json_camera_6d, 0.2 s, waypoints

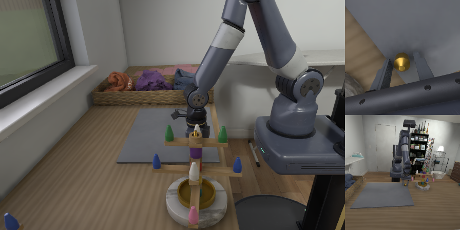R 86 140 843, 5 90 44, 31 -43 85, 42. Camera 524, -5 -90 -44
{"arm": {"position": [0.086, 0.140, 0.843], "rotation": [-0.950, -0.089, 0.300, 0.308, -0.432, 0.847], "gripper": 0.042}}

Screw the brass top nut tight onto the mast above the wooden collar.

{"arm": {"position": [0.085, 0.140, 0.842], "rotation": [-0.950, -0.089, 0.300, 0.308, -0.432, 0.848], "gripper": 0.018}}
